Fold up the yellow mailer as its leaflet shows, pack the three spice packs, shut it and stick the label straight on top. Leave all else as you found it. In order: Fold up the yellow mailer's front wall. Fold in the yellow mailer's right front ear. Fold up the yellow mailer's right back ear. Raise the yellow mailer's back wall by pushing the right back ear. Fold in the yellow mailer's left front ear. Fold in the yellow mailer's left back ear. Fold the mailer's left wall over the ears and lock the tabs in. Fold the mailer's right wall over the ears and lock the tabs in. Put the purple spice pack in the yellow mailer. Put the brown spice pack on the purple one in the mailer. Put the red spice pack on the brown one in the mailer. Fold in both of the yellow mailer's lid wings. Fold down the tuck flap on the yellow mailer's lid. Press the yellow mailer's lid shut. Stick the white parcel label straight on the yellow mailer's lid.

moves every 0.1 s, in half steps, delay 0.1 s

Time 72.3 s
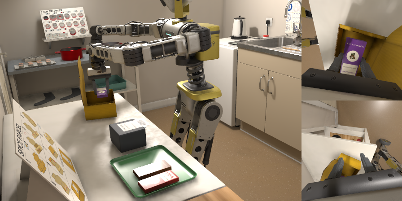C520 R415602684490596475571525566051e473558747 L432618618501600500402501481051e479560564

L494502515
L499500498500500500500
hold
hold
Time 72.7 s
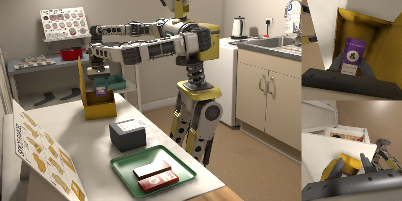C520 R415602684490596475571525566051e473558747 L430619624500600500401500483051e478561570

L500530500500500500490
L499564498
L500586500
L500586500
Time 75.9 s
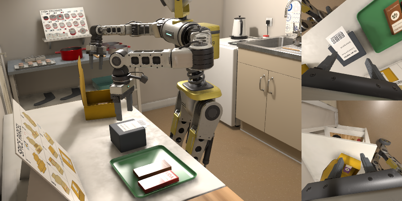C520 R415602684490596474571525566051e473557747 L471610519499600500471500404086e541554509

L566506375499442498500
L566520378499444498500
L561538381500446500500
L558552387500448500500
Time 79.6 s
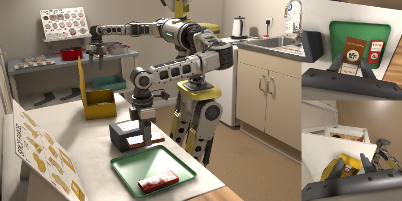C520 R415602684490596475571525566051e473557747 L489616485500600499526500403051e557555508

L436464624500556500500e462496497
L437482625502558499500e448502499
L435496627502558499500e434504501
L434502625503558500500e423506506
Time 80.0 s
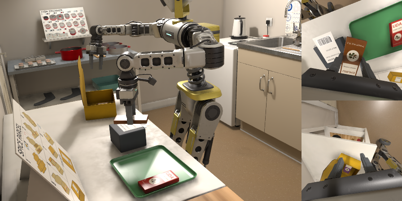C520 R415602684490596475571525566051e473558747 L475610511500600499484499401051e549553508

L434504625503558500500e416506511
L435504627500558500500
L435504627500558500500
L434502625501558502500
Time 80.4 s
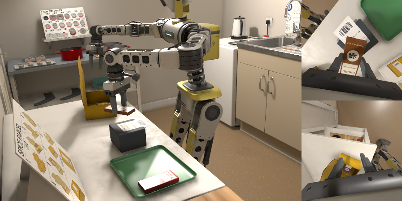C520 R415602684490596475571525566051e473558747 L462610539500600499443500418051e531555511

L436502624501558502500
L437504625500556500500
L438506627500554500500
L444510628501544502500e406502578
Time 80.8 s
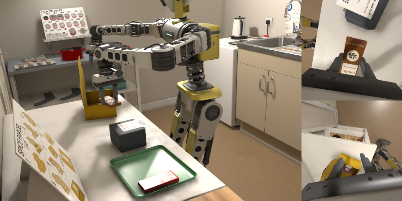C520 R415602684490596475571525566051e473558747 L448611566501600499414500449051e509557521

L451514630501532502500e417500582
L456516633501524502500e422508594
L459518634500520500500e429512603
L459520634501518502500
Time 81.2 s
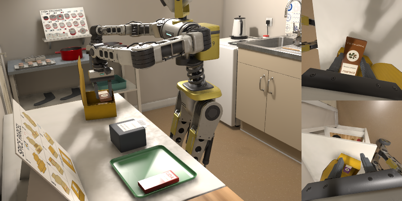C520 R415602684490596475571525566051e473558747 L438614595501600500404501471051e490558540

L461520629501516502500
L467516612501512502500
L477512586501510502500
L486508547
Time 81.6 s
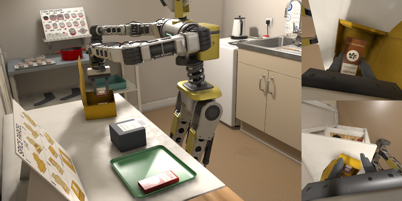C520 R415602684490596475571525566051e473558747 L431618621501600500402501482051e479560564

hold
hold
hold
L500526500500500500490
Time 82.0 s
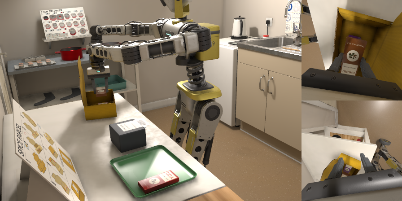C520 R415602684490596475571525566051e473558747 L430619624500600500401500483051e478560570

L500554500
L500572500
L500572500
L502558499498502501500
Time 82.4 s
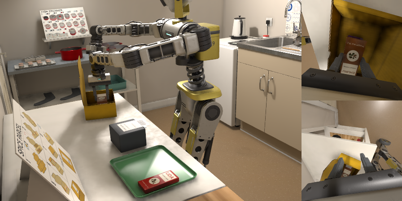C520 R415602684490596475571525566051e473558747 L430631624500600500401500483050e478565572

L500538500
L500518500
L500506500500500500514
hold
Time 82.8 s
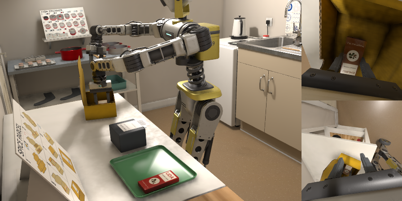C520 R415602684490596475571525566051e473558747 L430638624500600500401500484055e479570573

hold
hold
L500492500
L500464500
L501430494500498500503
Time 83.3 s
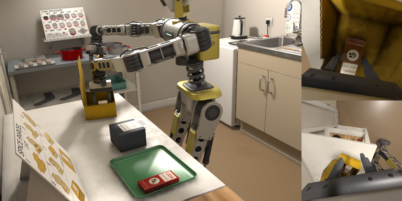C520 R415602684490596475571525566051e473558747 L430636624500600500401500484064e479569573

L509410470500496500500
L518408439500492500507
L527434403500488500500
L536464376502484499507
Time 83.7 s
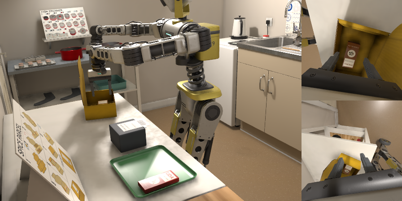C520 R415602684490596474571525566051e473558747 L432618616499600500402499480074e479561564

L540480362500482497500
L540480362499480498505
L543482365499478498500
L546484366500476497500
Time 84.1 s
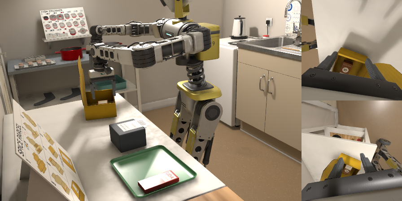C520 R415602684490596474571525566051e473558747 L440613587499600500406499467086e490557539

L551490366502466499500
L557494370500456500500
L561498371499450498500
L562498373499448498500
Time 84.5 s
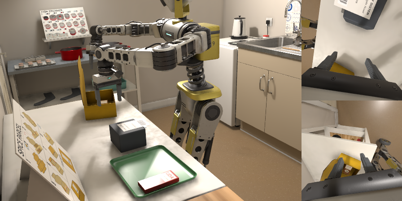C520 R415602684490596474571525566051e473558747 L451611558499600500418499442086e510556520

L563498375499448498500
L562498373499448498500
L562498373500450500500
L562498373500450500500
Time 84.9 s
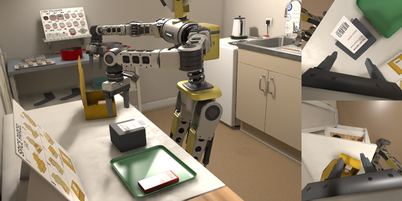C520 R415602684490596474571525566051e473558747 L464610530500600500447500415086e531555511

L562498373500448500500
L562498373499448498500
L561496371499448498500
L559498373500448500500
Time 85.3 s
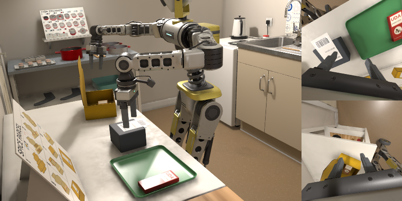C520 R415602684490596474571525566051e473558747 L477610502500600500483500402086e548554508

L560508374500450500500
L560520377499450498500
L557538380499452498500
L555552386498454501500e482504497
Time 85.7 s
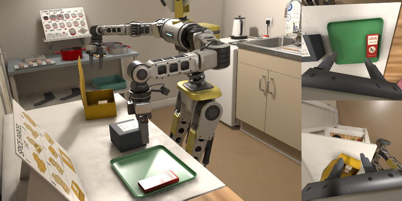C520 R415602684490596474571525566051e473558747 L490612475500600501521501402086e554554508

L546552404497462500500
L533540427497472500500
L517524461497484500500
hold
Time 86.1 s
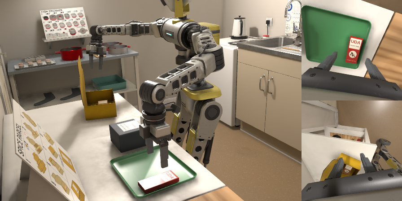C520 R415602684490596475571525566051e473557747 L499622456500600501546500411086e549556508

R500500500
hold
hold
hold
L499500498
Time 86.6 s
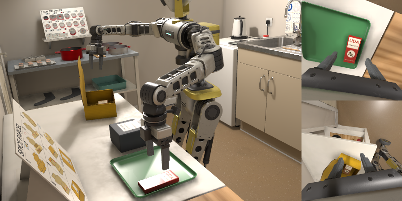C520 R415602684490596475571525566051e473557747 L499622456500600500546500411086e548556508

hold
hold
hold
L500524500501500502495
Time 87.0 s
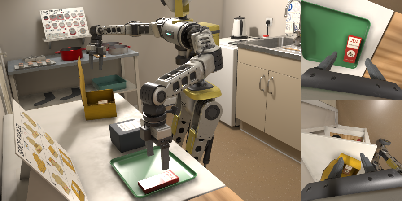C520 R415602684490596475571525566051e473557747 L499622456500600499546500411086e548556508

L500548500
L500564500502500499495
L500564500
L500552500500500500495
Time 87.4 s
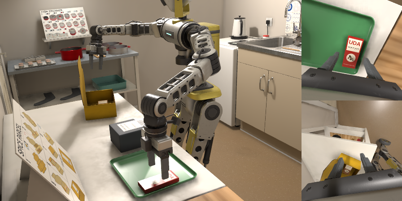C520 R415602684490596475571525566051e473557747 L499633456500600501546501411076e545559508

L500534500
L500516500500500500495
L500504500
L497500505
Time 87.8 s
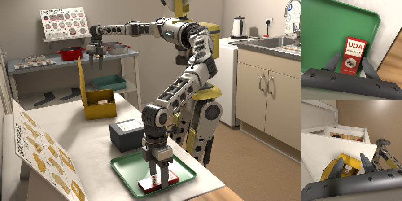C520 R415602684490596474571525566051e473557747 L499639456500600501546501411066e542563509

L495500509
L493502513
L494502512
L498504507500500500497
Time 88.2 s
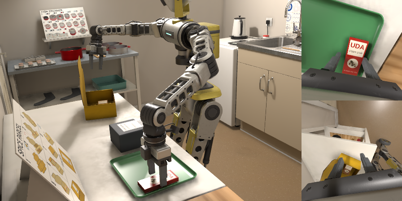C520 R415602684490596475571525566051e473557747 L498639458500600501546500411066e544563509

L500508503
L500510500
L500508500
L500504500
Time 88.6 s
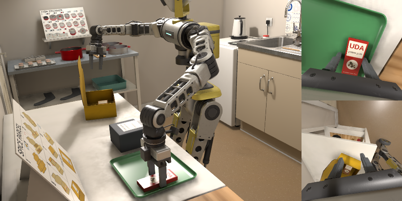C520 R415602684490596475571525566051e473557747 L498641458500600501546500411063e544563509

hold
L500500500500500500495
hold
L500500500500500500495
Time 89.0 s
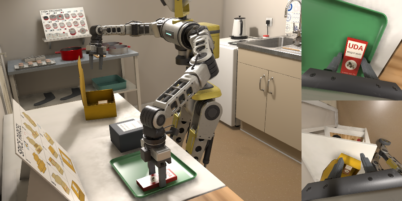C520 R415602684490596475571525566051e473557747 L498641458500600501546500411058e544563509

hold
L500500500500500500495
hold
hold
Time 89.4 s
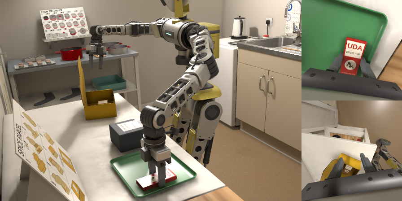C520 R415602684490596475571525566051e473557747 L498641458500600501546500411051e544563509

L500492500
L500484500500500500495
L500472500
L500466500
L500476500
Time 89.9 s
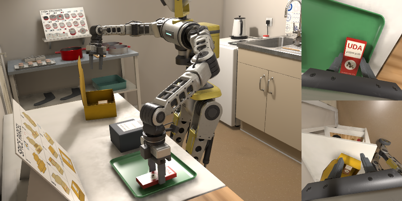C520 R415602684490596475571525566051e473557747 L498638458500600500546500411051e545562509

hold
hold
hold
L498470501
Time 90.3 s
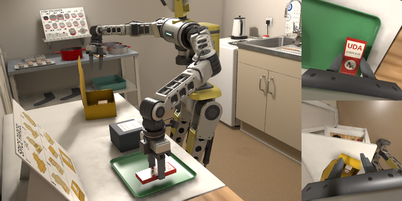C520 R415602684490596475571525566051e473557747 L498635458500600501546500411051e546561509

L495436507500504500500
L482414538500516500500
L465410574500532500500
L450422604500544500500
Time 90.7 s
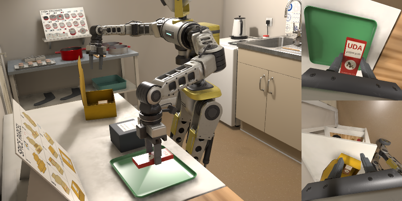C520 R415602684490596475571525566051e473557747 L495621464500600500539500408051e550556508

L443440620503550500500
L438464630503552500500
L435482632502554499500
L434496635502556499500e462498497
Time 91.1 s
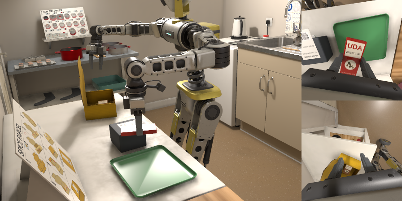C520 R415602684490596475571525566051e473557747 L483610490500600500503500400051e554554508

L434502635503556500500
L434502635501556502500
L436502637500556500500
L436502634500556500500
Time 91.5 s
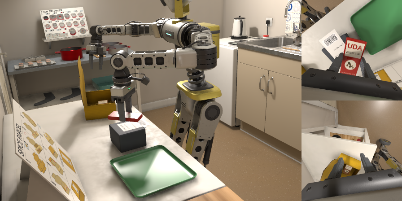C520 R415602684490596475571525566051e473557747 L470610519500600500462500408051e543554508

L436504634503554500500e405504523
L436504634503554500500e401500531
L436502634501556502500
L436502634500554500500
